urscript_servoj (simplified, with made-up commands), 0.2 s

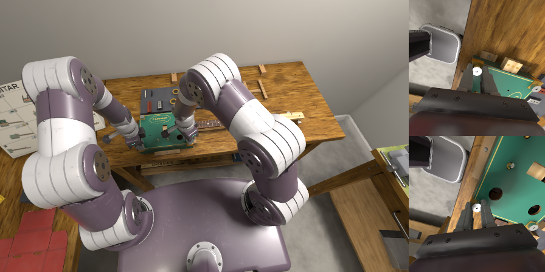R joints -32 30 34 91 -1 24 90, 383 13 67, 0 -1 -100, 84 55 0, 21. L joints 7 22 40 102 1 16 -89, 384 227 68, 0 0 -100, 99 15 0, 21. Torso joints 798. Base. Camera 7 -7 785, 47 -7 -88, -14 -99 0
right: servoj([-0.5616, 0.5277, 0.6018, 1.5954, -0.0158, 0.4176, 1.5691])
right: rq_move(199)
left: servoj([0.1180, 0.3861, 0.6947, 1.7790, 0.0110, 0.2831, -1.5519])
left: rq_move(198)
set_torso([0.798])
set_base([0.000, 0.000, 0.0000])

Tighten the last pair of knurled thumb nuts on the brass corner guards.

right: servoj([-0.5612, 0.5278, 0.6017, 1.5941, -0.0145, 0.4211, 1.7334])
right: rq_move(255)
left: servoj([0.1177, 0.3862, 0.6951, 1.7778, 0.0109, 0.2855, -1.7172])
left: rq_move(255)
